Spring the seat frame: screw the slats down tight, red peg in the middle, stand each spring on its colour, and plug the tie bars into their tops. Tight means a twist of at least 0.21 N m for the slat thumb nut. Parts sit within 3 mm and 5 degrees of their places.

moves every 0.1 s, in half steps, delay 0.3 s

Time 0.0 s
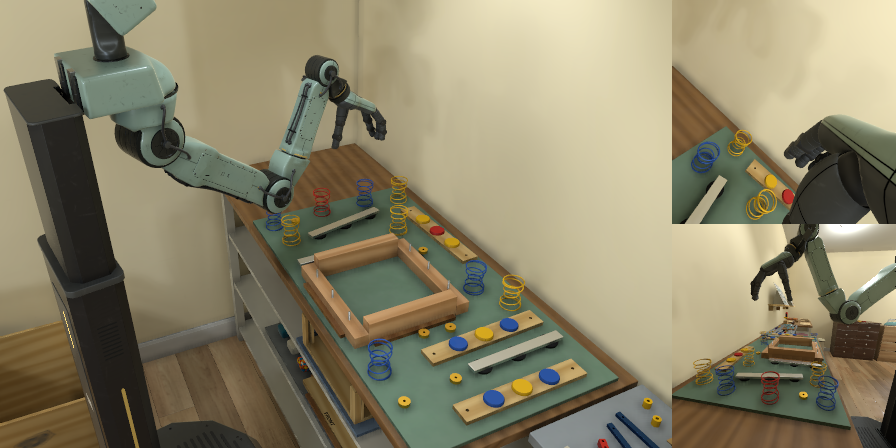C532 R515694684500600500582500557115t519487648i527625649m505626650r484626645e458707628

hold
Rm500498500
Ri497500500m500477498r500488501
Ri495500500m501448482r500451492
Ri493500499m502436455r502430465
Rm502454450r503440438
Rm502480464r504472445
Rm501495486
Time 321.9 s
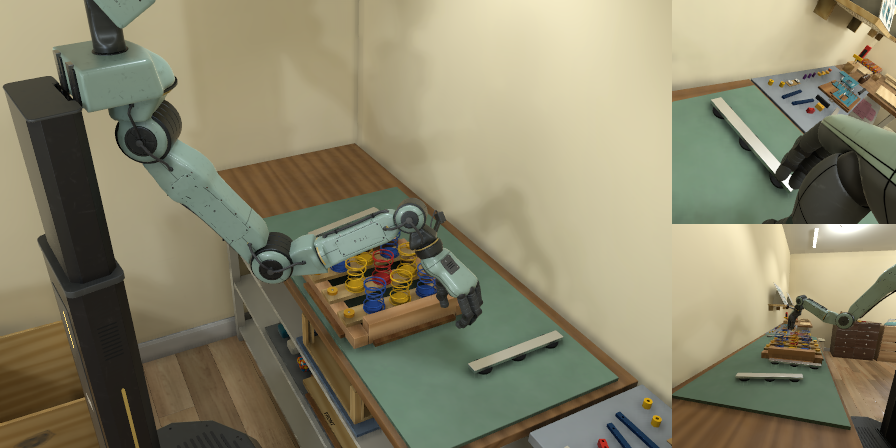C532 R575747552506599509570502428044t519524649i527587650m505588650r484589646e466718569

R547518479495516504500
R544518481494516502500
R542518483494516502500
R536516485497512502500
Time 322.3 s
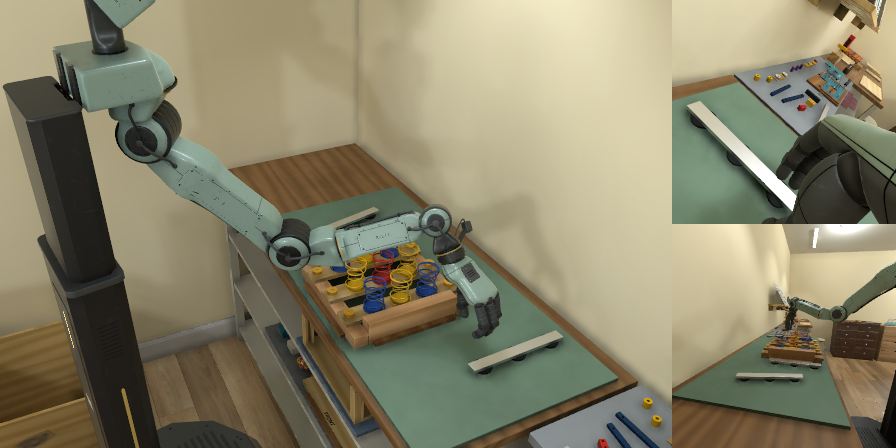C532 R586751548503600505560502420046t519524649i527588650m505589650r484589646e477707569

R529514488497510502500
R524514489497510502500
R516508495
R506502498
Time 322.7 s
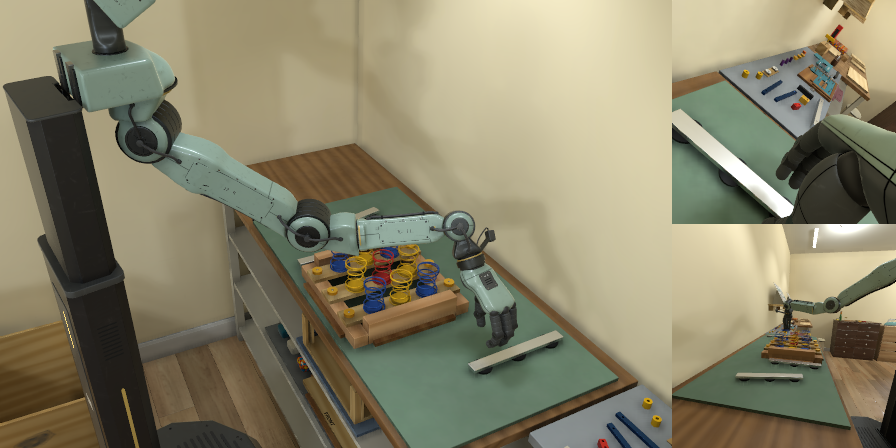C532 R594755544501600501552501414046t519524649i527588650m505589650r484589646e488694569

hold
hold
hold
hold
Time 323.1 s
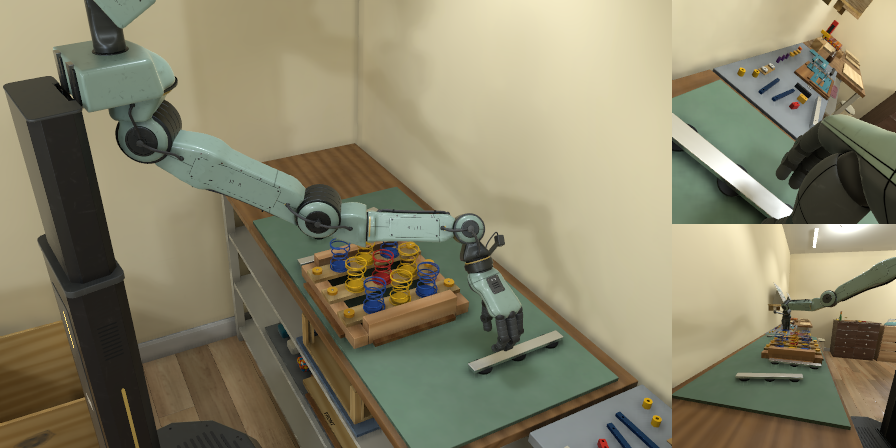C532 R596756543500600501550501413046t519524649i527588650m505589650r484589646e492688569

hold
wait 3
Re498512501
hold
Re497524500
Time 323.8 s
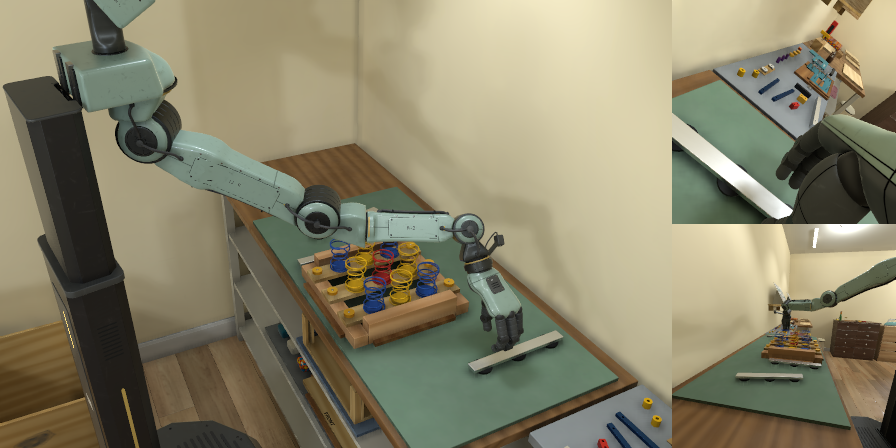C532 R596756543500600501550501413046t519524649i527588650m505589650r484589646e491688569

R500496500e497532500
Re497536500
Re500532500
Re500534500
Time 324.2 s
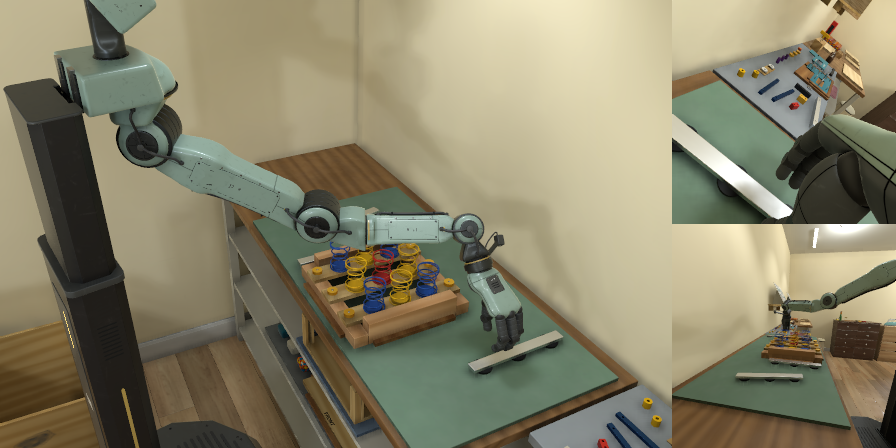C532 R596756543500600501550501413046t519524649i527588650m505589650r484589646e491693569

Re501536502
Re503536500
Re503536500
Re503534500
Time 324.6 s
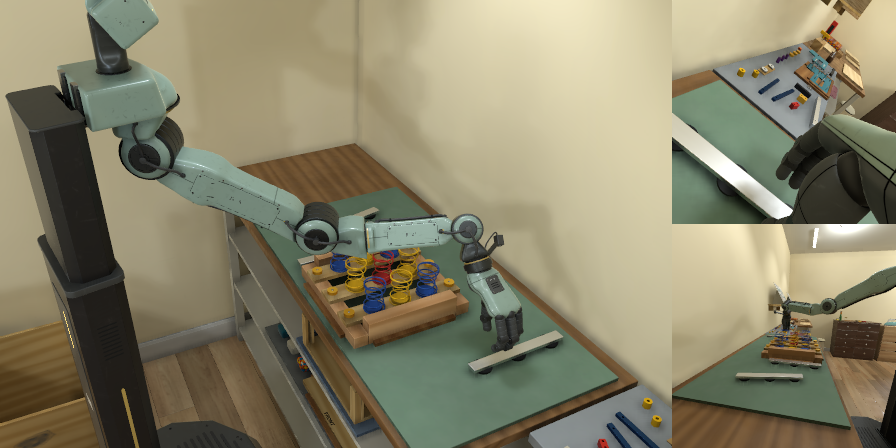C532 R596756543500600501550500413046t519524649i527588650m505589650r484589646e491701569

Re506532501
Re506532501
Re506532501
Re506530501
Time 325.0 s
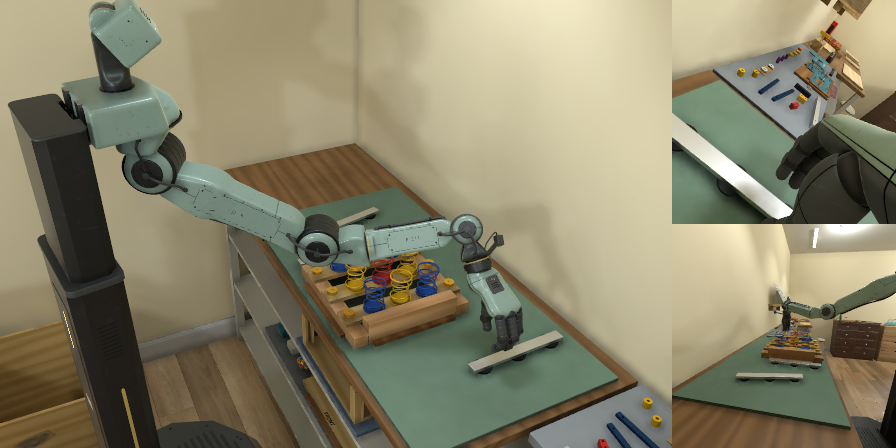C532 R596756543500600501550500413046t519524649i527588650m505589650r484589646e491709569

Re506528501
Re506526501
R500500500e506522501
Re506518501
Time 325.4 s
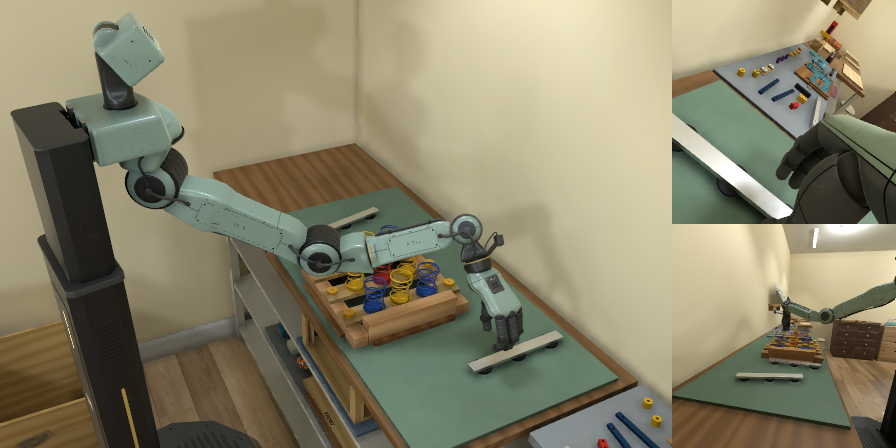C532 R596756543500600501550500413046t519524649i527588650m505589650r484589646e492716569

Re506516501
hold
R500502500e503508500
Re503508500
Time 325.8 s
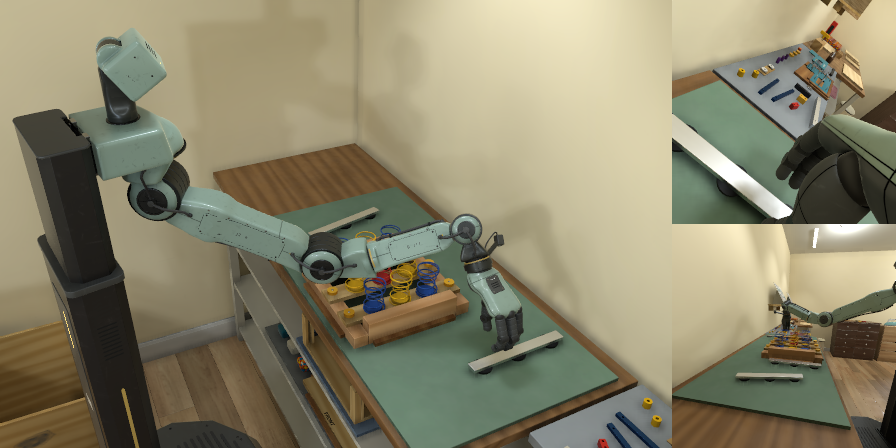C532 R596756543500600501550501413046t519524649i527588650m505589650r484589646e494721569

hold
hold
hold
hold
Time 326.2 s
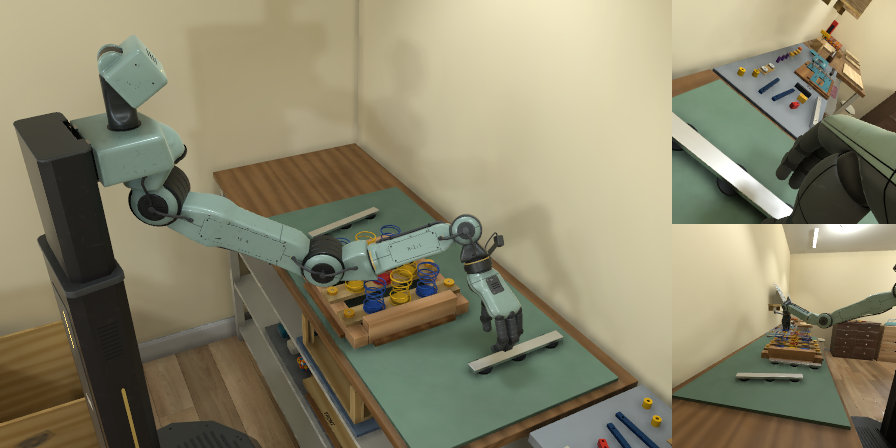C532 R596756543500600501550501413046t519524649i527588650m505589650r484589646e494722569

R508508497498504501500
R519516492498508501500
R524526492498508501500
R523532490498508501500
R514532492
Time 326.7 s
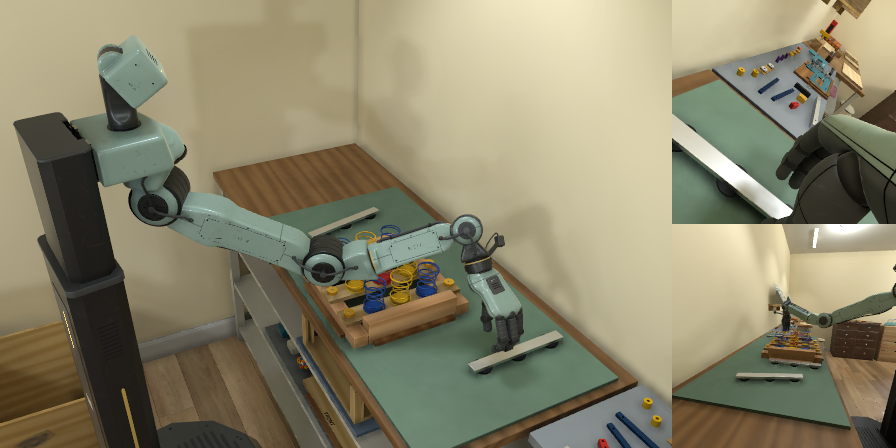C532 R597757542500600500548500412046t519524649i527588650m505589650r484589646e496718569

R505524496
R500516500
hold
R500500500498500501500
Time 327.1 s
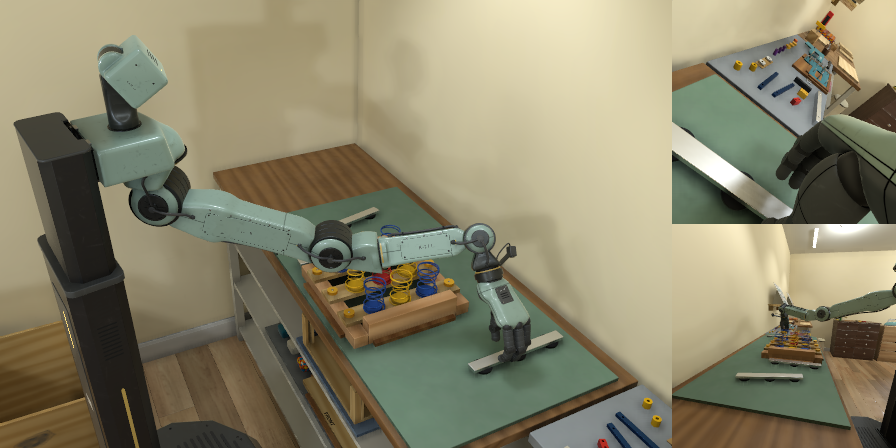C532 R601764541498600500544500410046t519524649i527588650m505589650r484589646e498711569

hold
R501500502500500500500
hold
R500500500t500502500i500498500m500499500r500498500
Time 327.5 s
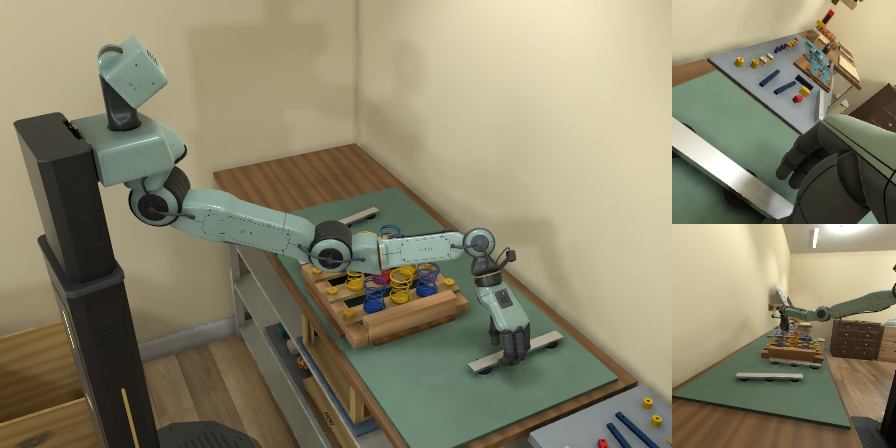C532 R601765540498600499544500410046t519524649i527588650m505589650r484589646e499711569

R500512500t500505500i500495500m500495500r500495500
R500526500t500505500i500495500r500495500
R500524500t500505500i500495500m500495500r500495500
R500516500t500504500i500495500m500495500r500495500
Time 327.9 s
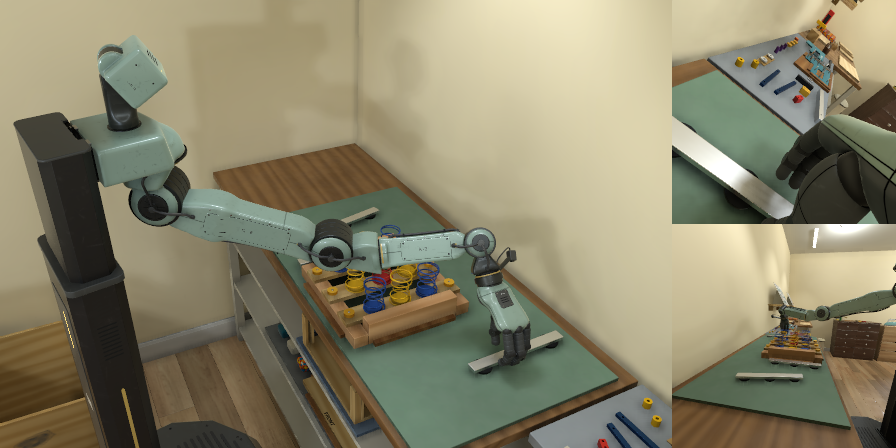C532 R601766541498600499544500410044t519525649i527587650m505589650r484588646e499711569

R498508501t500504500i500495500m500495500r500495500
R498502501t500505500i500495500m500495500r500494500
Rt500505500i500495500m500495500r500494500
Rt500505500i500499500m500495500r500494500
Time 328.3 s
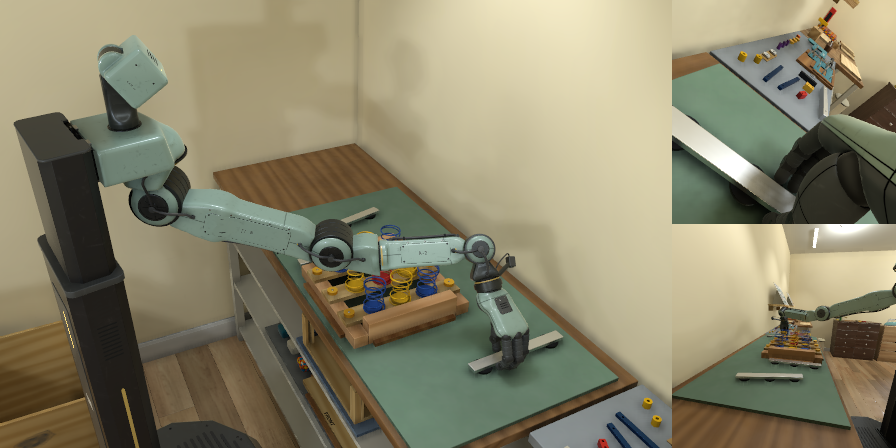C532 R601770541498600499544500410032t520530649i527581650m505582650r484581646e499711569

Rt500500499m500495500r500500499
Rt501511497i500494498m500498499r500498499
Rt502523493i500487496m500496497r501496499
Rt503533489i499482494m500493496r501496499
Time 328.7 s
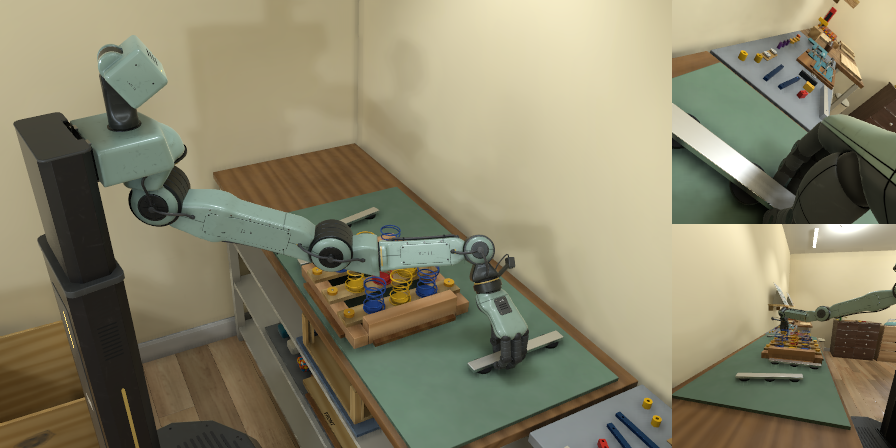C532 R601770541498600499544500410025t520533649i527578650m505577650r483576646e499711569

R500498500t503531489r501496499
R497486502500498500500t502530489r500495498
R496470508500496500500m501492497r500496499
R493460521500488500500
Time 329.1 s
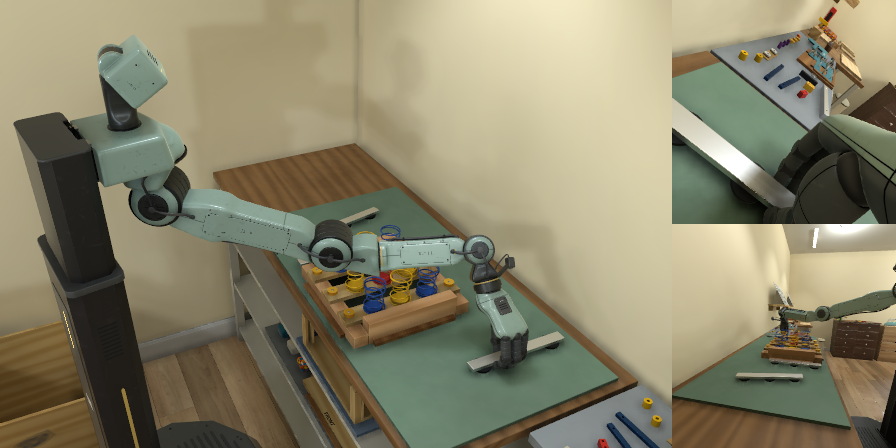C532 R601770541498600499544500410022t520535649i527576650m505576649r484575645e499711569

R490456530500478500500i500481494
R489460541502472499500
R491464547500468497500
R495468552500464500500
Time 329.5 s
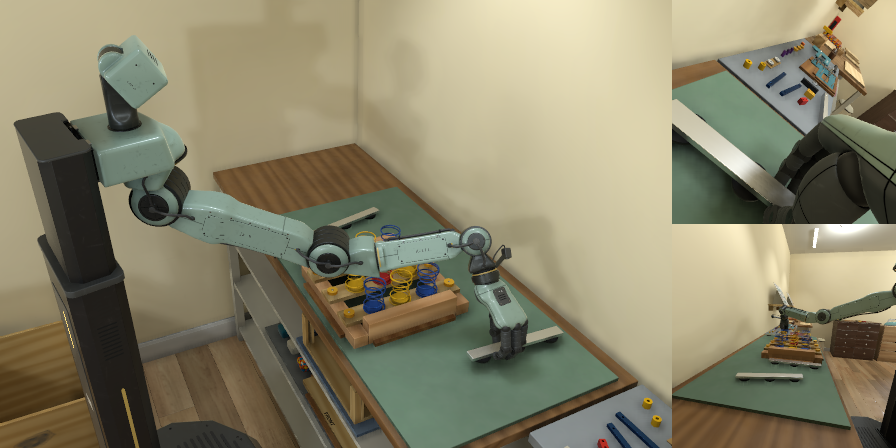C532 R600763545498600499553500415022t521536648i527577650m505576649r484574645e496719571

R496468554500464500500
R495468552502464499500
R492470552502464499500
R489470551502464499500t500528490r500496499
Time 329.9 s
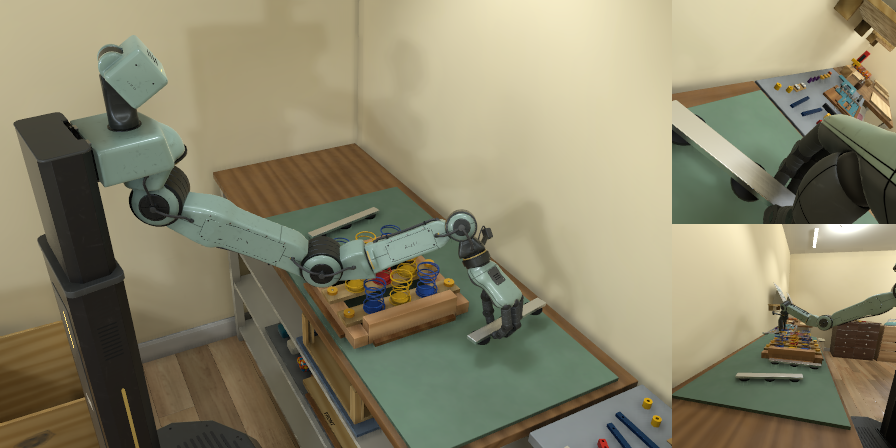C532 R598756556499600498573499432022t521536648i527577650m505576649r484574645e492726573

R485468552502464499500
R479468552503464500500
R472470552503464500500
R465468550502464499500
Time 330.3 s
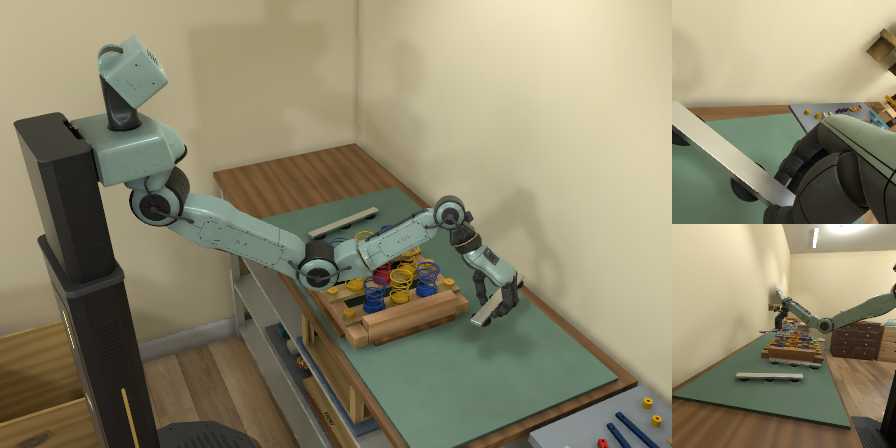C532 R596749568501600498589498455022t521536648i527577650m505576649r484574645e490730575

R457470549501464502500
R450470549501464502500
R444468548503466500500
R438470551503464500500
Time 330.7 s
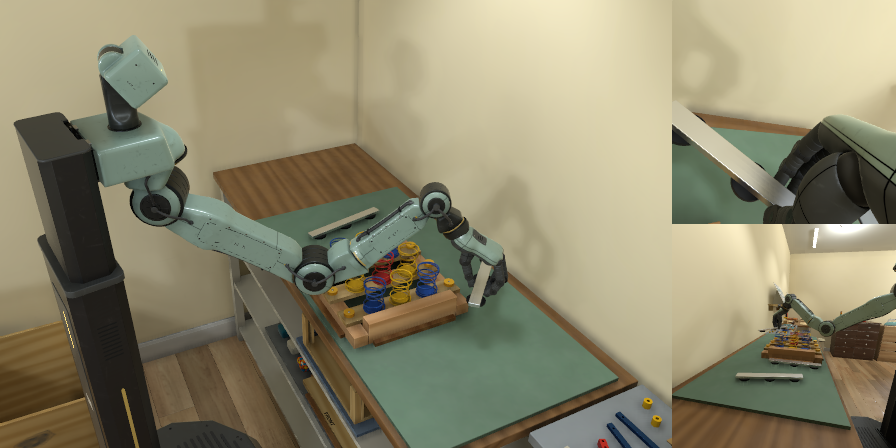C532 R588742579501600499598499481022t521536648i527577650m505576649r484574645e487735577

R434468549502464503500
R433470547502466503500t499528490m500493498
R436472545501466502500
R442478540502470503500
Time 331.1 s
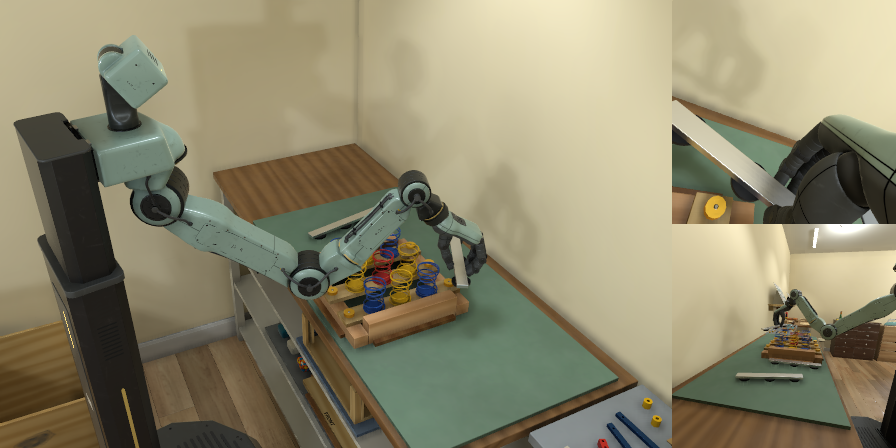C532 R575736590502600500600498509022t521536648i527577650m505576649r484574645e483739578

R455482530502478503500
R472488519502486503500
hold
R498498501
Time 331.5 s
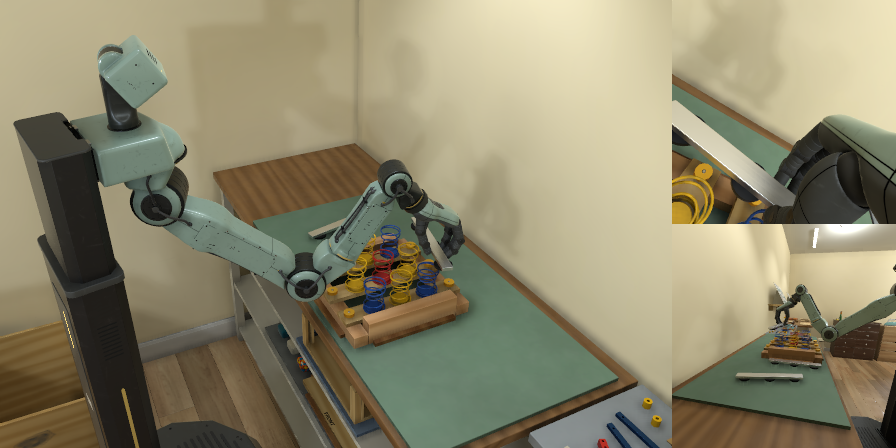C532 R563731599502600500595498531022t521536648i527577650m505576650r483574645e482742580

R500498500501500502500
R500498500
hold
R500500500t498528490r501495498
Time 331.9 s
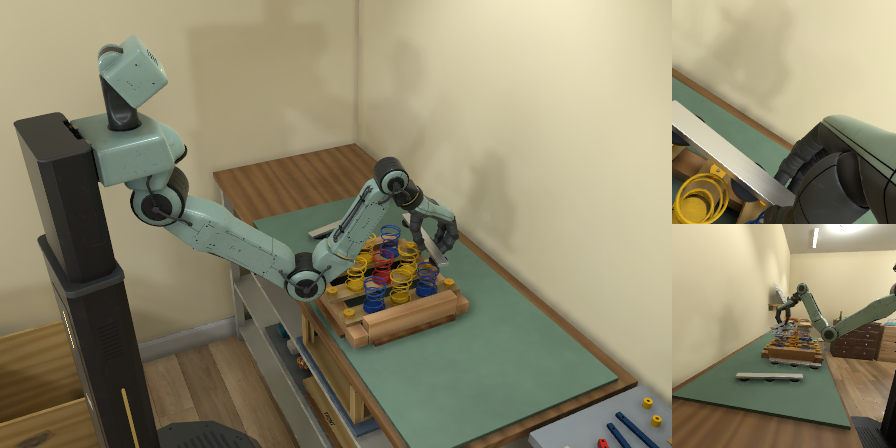C532 R561730600501600501594499534022t521536648i527577650m505576650r483574645e482741580

Re494498499
Re492496499
Re490494497
Re489494499
Re486492498
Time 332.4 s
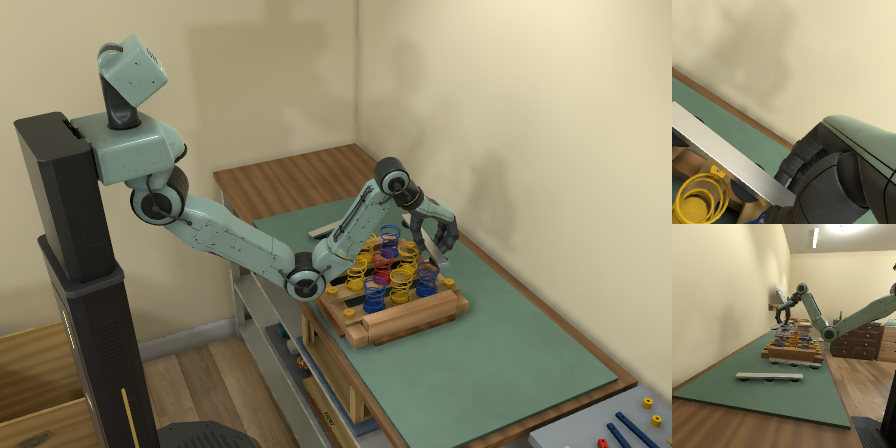C532 R561730600501600501594499533022t520536648i527577650m505576650r484574645e481741580

Re483490498
R500500500e483488498
Re482486499
Re480484498
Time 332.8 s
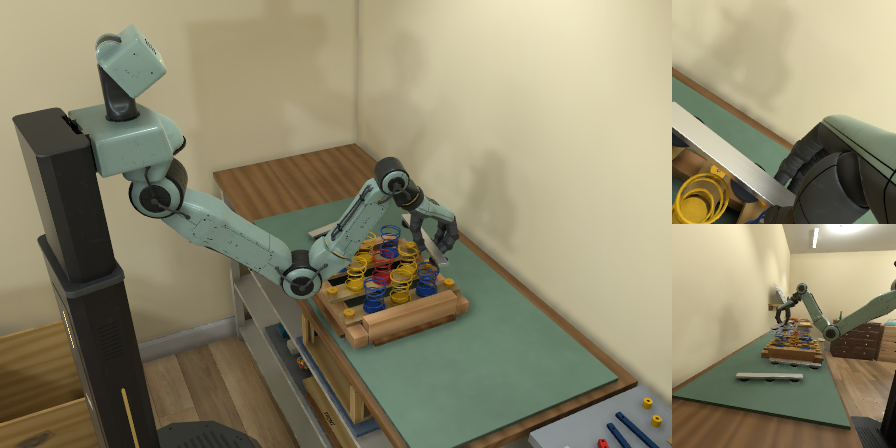C532 R561730600501600501594499533022t520536648i527577650m505576650r484574645e478738579

Re480482498
Re479482499
Re478480497
Re478478497
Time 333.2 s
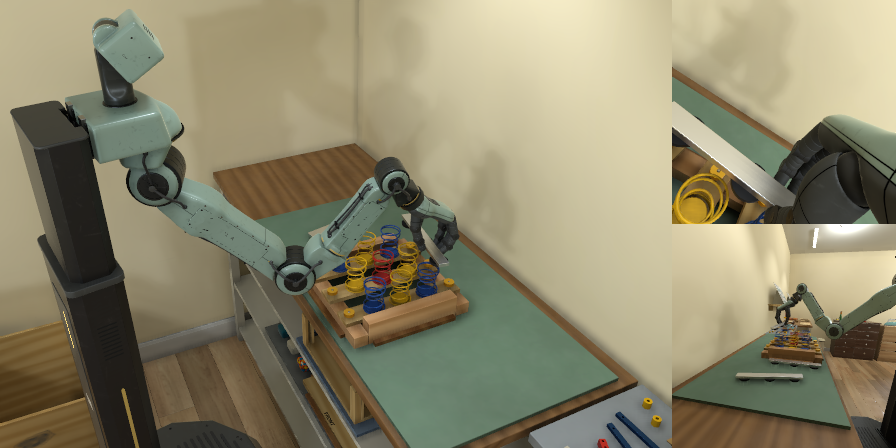C532 R561730600501600501594499533022t520536648i527577650m505576650r484574645e474735579

Re478478497
Re478478497
Re479476499
Re479476499
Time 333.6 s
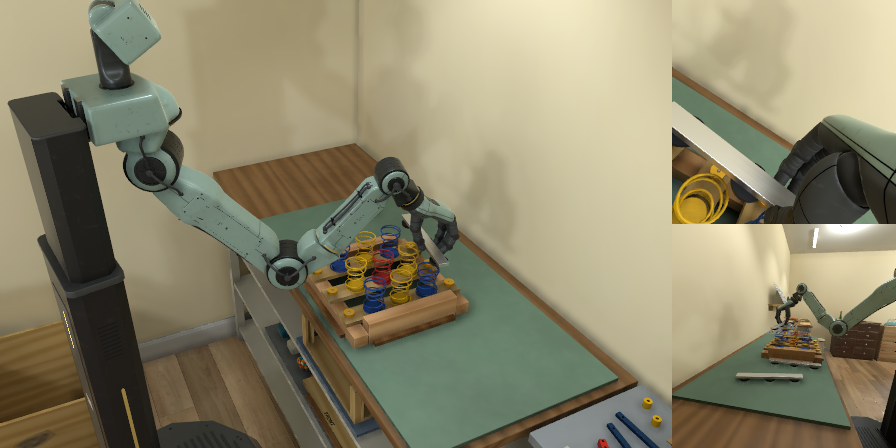C532 R561730600501600501594499533022t520536648i527577650m505576650r484574645e469730578

Re480476498
Re480476498
Re480474498
Re480474498
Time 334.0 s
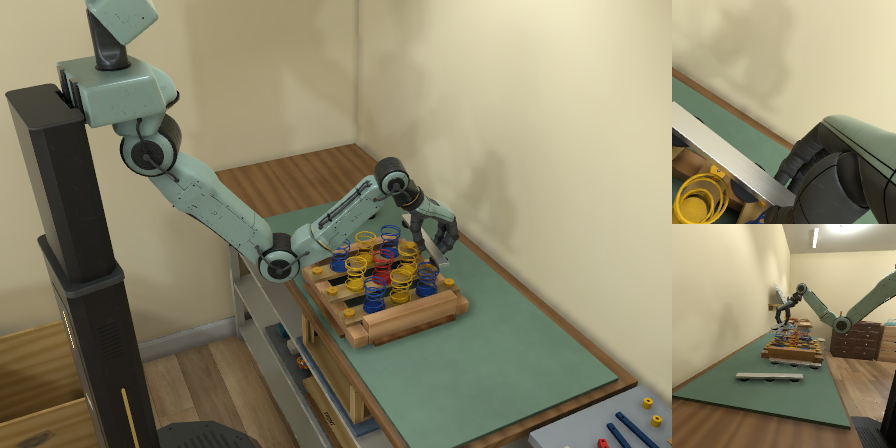C532 R561730600501600501594499533022t520536648i527577650m505576650r484574645e465724578

Re482474499
Re483474498
Re486476498
R500496500t497528490i500481493r500496499e489480499
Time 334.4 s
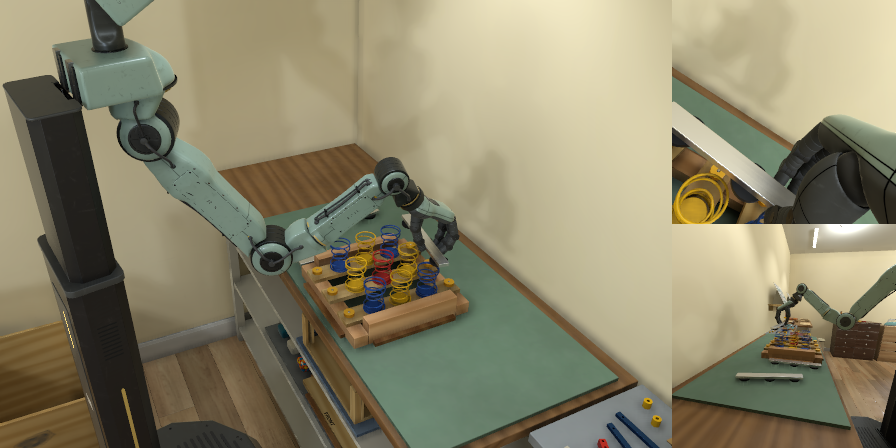C532 R561730600501600501594499533022t520536648i527577650m505576650r484574645e461718578

Re489484499
Re492486499
hold
Re494492499
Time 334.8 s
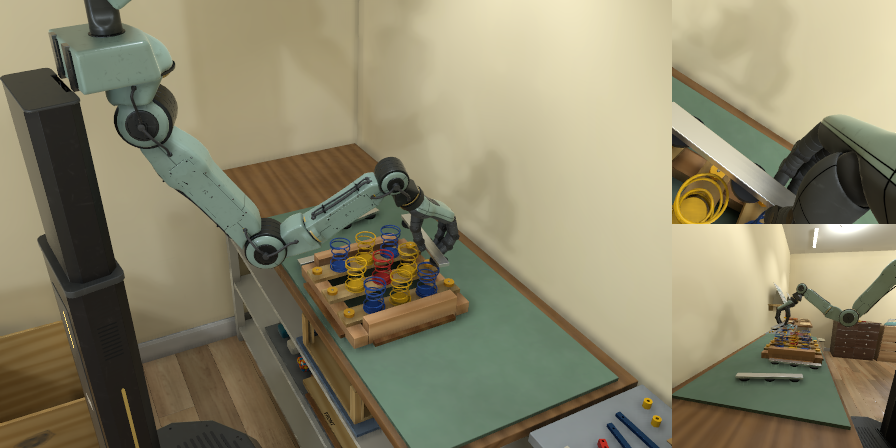C532 R561730600501600501594499533022t519535648i527576650m505576650r484575645e458714577

hold
hold
hold
hold
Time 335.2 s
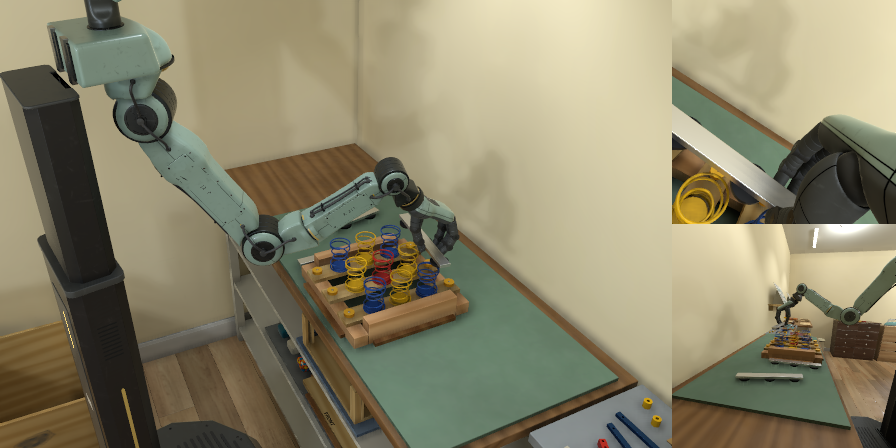C532 R561730600501600501594499533022t519535648i527576650m505576650r484575646e457712577

R487492510502494499500
R475492520502486499500
R468498524500482500500
R470506526501480502500
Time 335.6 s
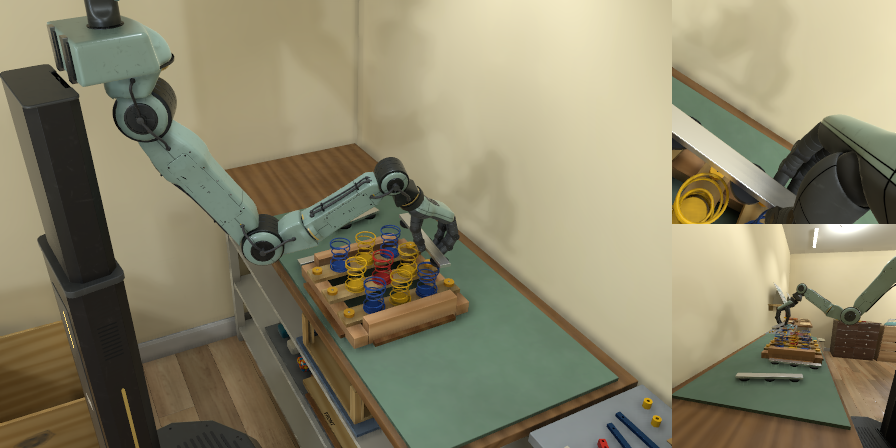C532 R560730601501600501594498535022t519535648i527576650m505576650r484575646e457712577

R479516519501486502500
R492524509501494502500t500528490i500482494r500494498
R497518502
hold
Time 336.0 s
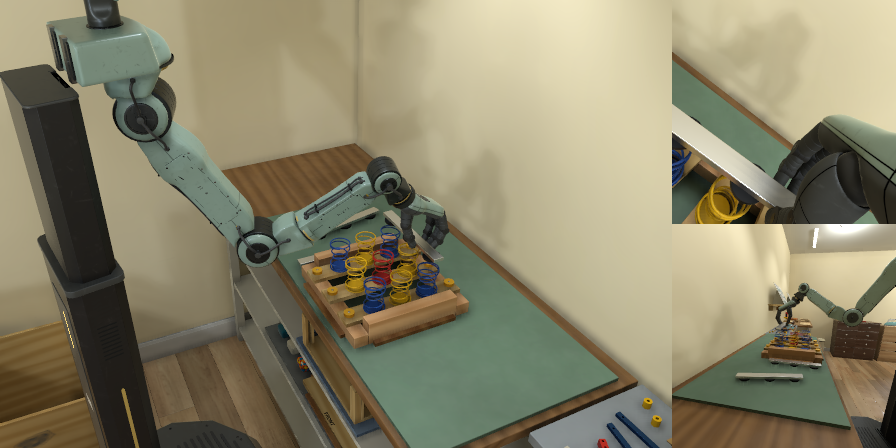C532 R554732606501600502588498547022t519535648i527576650m505576650r484575646e453714578

hold
hold
hold
hold
hold
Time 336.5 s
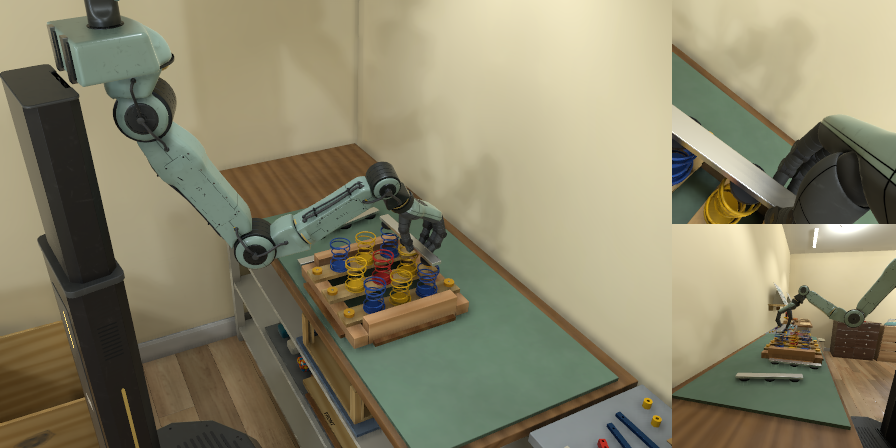C532 R554734606501600502588499547022t519535649i528576650m505576650r483575645e452715578

R500496500
R500496500500498500500
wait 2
R500508500502504503500
R500516500504508505500
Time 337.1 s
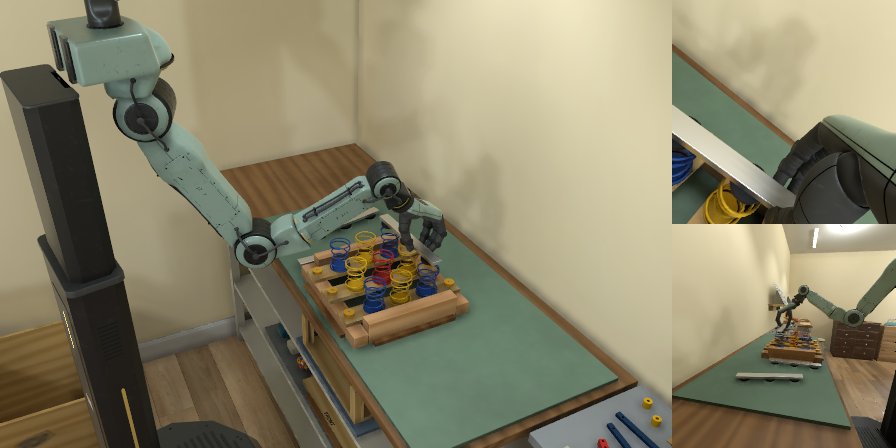C532 R554734606501600502588499548022t519535649i528576650m505576650r483575645e453715578

R502516499
R500512500
R500512500
R500514500
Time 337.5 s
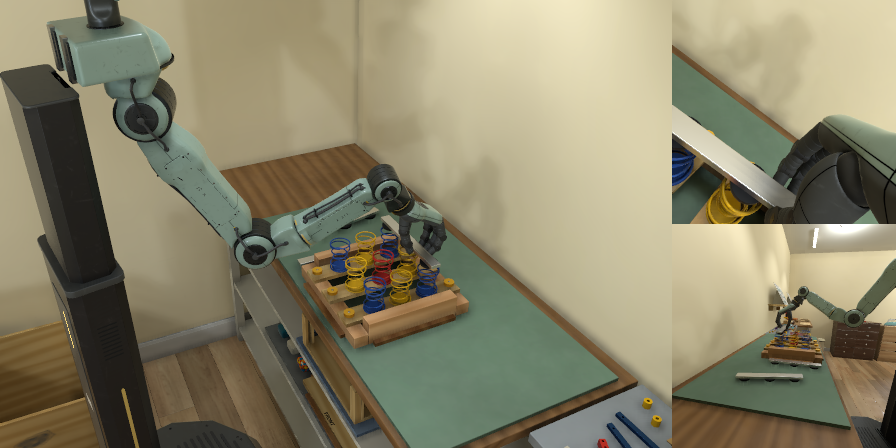C532 R554737606499600503589500545022t519535649i528576650m505576650r483575645e452715578

R499512498
R499508498
R500504500
hold
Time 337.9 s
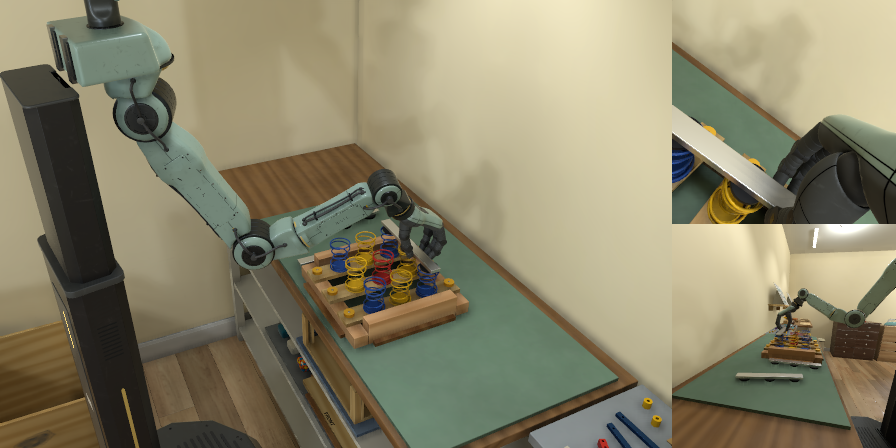C532 R554740606499600503589500545022t519535649i528576650m505576650r483575645e451716577

Rt501529490r501495498
hold
hold
R500498500500500500500
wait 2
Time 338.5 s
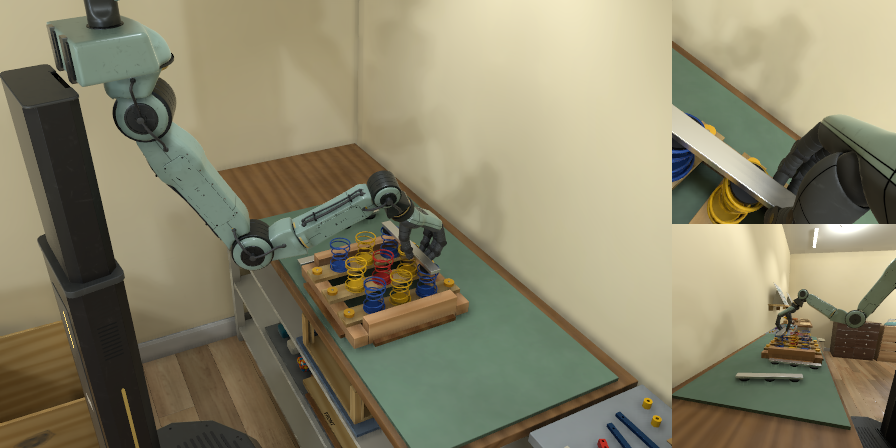C532 R554740606499600503589499545022t520535649i528576650m505576650r484575645e451716578

hold
R500500500t500525492i499485495m501494498r500496499
R499502498t500510497i499494498m500498499r500499500
R497504500501500502500t500499500i500501500m499500500r500501500
Rm500501500
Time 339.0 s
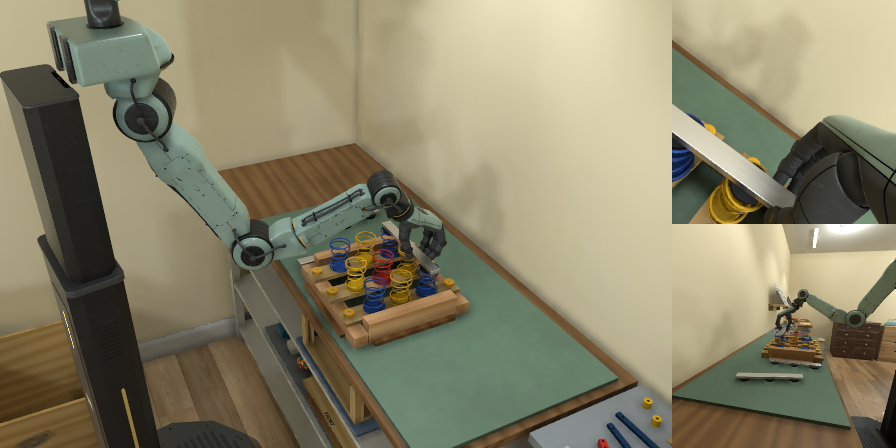C532 R554740606499600503589499545022t520535649i528576650m505576650r484575645e451716578

R500502500i501501500m500501500r500501500
Rt500500499m500501500r500502500
Rt500499500i500502500m500502500r500503500
Rt500495500i500506500m500506500r500508501
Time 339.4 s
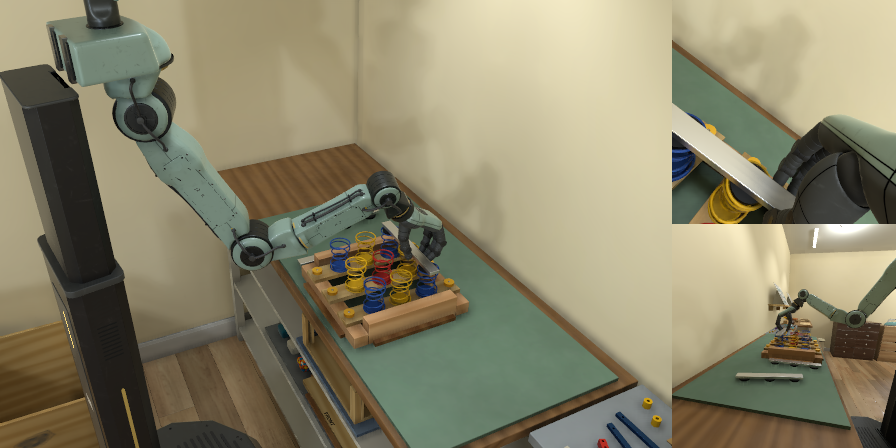C532 R554740606499600503589500545026t520532649i528578650m505577650r483575644e451716577

Rt500491500i499509500m500509500r500514501
Ri499509500m500509500
R500500500t500496500i499505500
Rr500501500
R500496500
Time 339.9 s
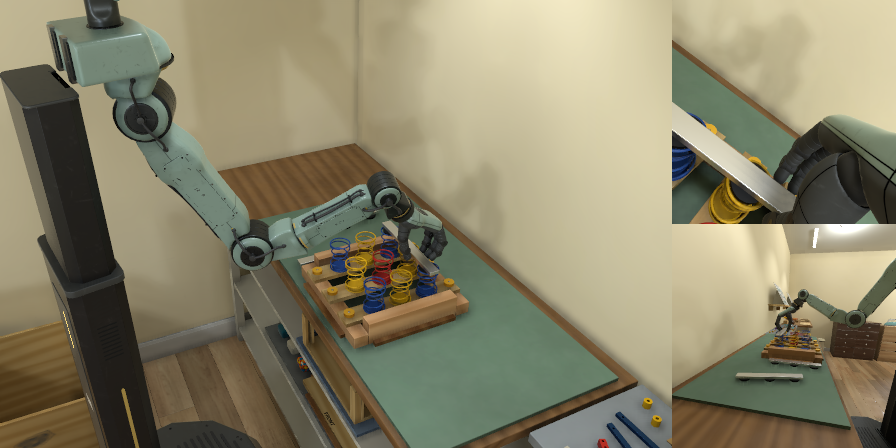C532 R554741606499600503589500545040t520526649i528585650m505584650r483586645e451716577

R498482501t500497500i500503500m500504500r500503500
R495466506500496500500t500493500i500507500m500507500r500507500
R483458518499486498500t500490500i500510500m500510500r500510500
R469460529499474498500t500489500i500511500m500511500r500511500
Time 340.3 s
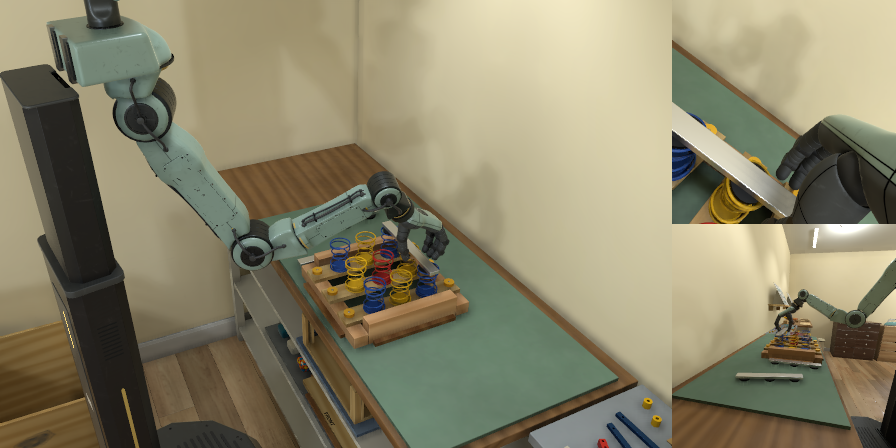C532 R554740606499600503589500545046t519523649i527588650m505588650r483589645e451716577

R461470538497468500500t500490500i500510500m500510500r500510500
R457482543496464498500
R456492544496462498500
R456496544497462500500
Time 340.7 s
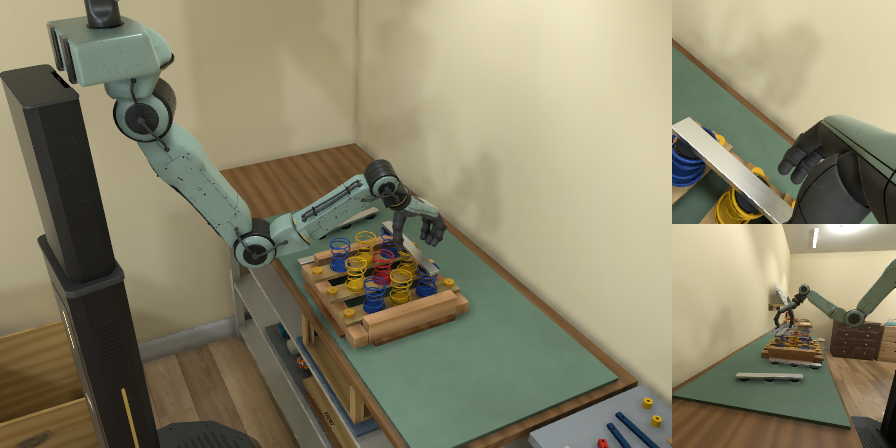C532 R549731610500600502582499557069t519512649i527600650m505600650r483601645e452715579

R456498544499464498500
R455500543499464498500
R455502543499462498500
R456500544499462498500
